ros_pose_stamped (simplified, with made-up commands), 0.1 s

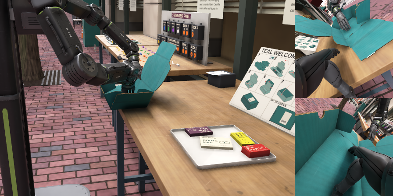R 399 -25 797, 1 2 -100, 15 99 2, 81, tips 13 -32 88, 17 110 90, 3 111 90, -11 111 87, -26 106 69. L 511 287 820, 0 -6 -100, -10 99 -6, 81, tips 13 31 89, 18 -110 90, 3 -111 90, -10 -111 88, -26 -106 69. Base. Camera 155 -1387 1236, 24 93 -29, 97 -25 1
right_pose: {position: {x: 0.3995, y: -0.0253, z: 0.7973}, orientation: {x: 0.078, y: 0.997, z: 0.010, w: 0.006}}
right_gripper: {position: 0.0806}
right_thumb: {thumb_x: 0.0129, thumb_y: -0.0317, thumb_z: 0.0885}
right_index: {index_x: 0.0174, index_y: 0.1099, index_z: 0.0896}
right_middle: {middle_x: 0.0034, middle_y: 0.1113, middle_z: 0.0903}
right_ring: {ring_x: -0.0106, ring_y: 0.1114, ring_z: 0.0874}
right_little: {little_x: -0.0260, little_y: 0.1056, little_z: 0.0692}
left_pose: {position: {x: 0.5109, y: 0.2867, z: 0.8201}, orientation: {x: 0.052, y: -0.998, z: 0.031, w: 0.003}}
left_gripper: {position: 0.0806}
left_thumb: {thumb_x: 0.0125, thumb_y: 0.0311, thumb_z: 0.0890}
left_index: {index_x: 0.0178, index_y: -0.1101, index_z: 0.0900}
left_middle: {middle_x: 0.0032, middle_y: -0.1109, middle_z: 0.0905}
left_ring: {ring_x: -0.0101, ring_y: -0.1111, ring_z: 0.0876}
left_little: {little_x: -0.0259, little_y: -0.1056, little_z: 0.0693}
base: {forward: 0.0000, left: 0.0000, turn_left: 0.000}

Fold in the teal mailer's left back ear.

right_pose: {position: {x: 0.3990, y: -0.0272, z: 0.7884}, orientation: {x: 0.079, y: 0.997, z: 0.001, w: 0.001}}
right_thumb: {thumb_x: 0.0118, thumb_y: -0.0266, thumb_z: 0.0933}
right_index: {index_x: 0.0173, index_y: 0.1098, index_z: 0.0897}
right_middle: {middle_x: 0.0023, middle_y: 0.0935, middle_z: 0.0983}
right_ring: {ring_x: -0.0101, ring_y: 0.1112, ring_z: 0.0878}
right_little: {little_x: -0.0262, little_y: 0.1054, little_z: 0.0689}
left_pose: {position: {x: 0.5161, y: 0.2549, z: 0.8197}, orientation: {x: 0.053, y: -0.998, z: 0.030, w: 0.000}}
left_thumb: {thumb_x: 0.0124, thumb_y: 0.0311, thumb_z: 0.0891}
left_middle: {middle_x: 0.0033, middle_y: -0.1112, middle_z: 0.0908}
left_ring: {ring_x: -0.0102, ring_y: -0.1112, ring_z: 0.0875}
left_little: {little_x: -0.0263, little_y: -0.1054, little_z: 0.0694}
